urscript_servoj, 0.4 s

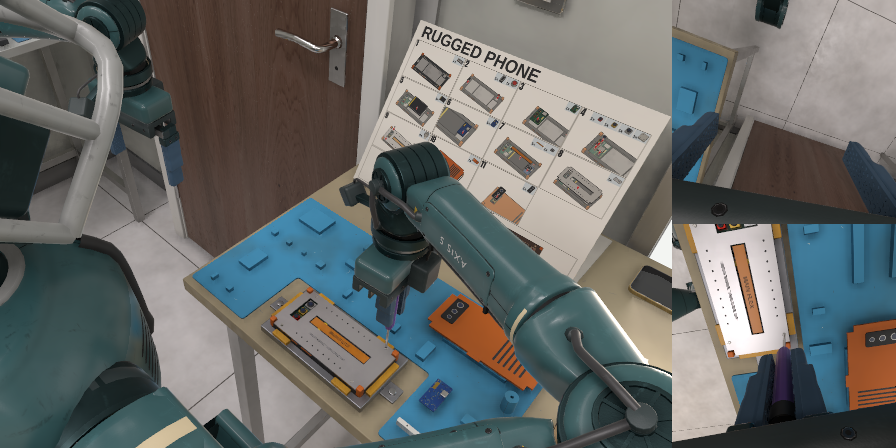R joints 117 45 -105 115 -71 86 -27, 394 -163 946, 1 0 -100, 100 8 1, 14. L joints 133 62 -107 128 118 -97 73, 317 239 1003, 1 2 -100, -15 99 2, 110. Torso joints 291. Base. Camera 15 -400 1495, 55 49 -68, 68 -73 3
servoj([2.0394, 0.7783, -1.8266, 2.0131, -1.2432, 1.5044, -0.4708]) # right
rq_move(222) # right
servoj([2.3271, 1.0871, -1.8602, 2.2333, 2.0608, -1.6879, 1.2721]) # left
rq_move(0) # left
set_torso([0.291])
set_base([0.000, 0.000, 0.0000])

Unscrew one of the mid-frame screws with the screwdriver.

servoj([1.9763, 0.7903, -1.7568, 2.0090, -1.2704, 1.5437, -1.3639]) # right
rq_move(255) # right
set_base([0.000, 0.000, -0.0001])
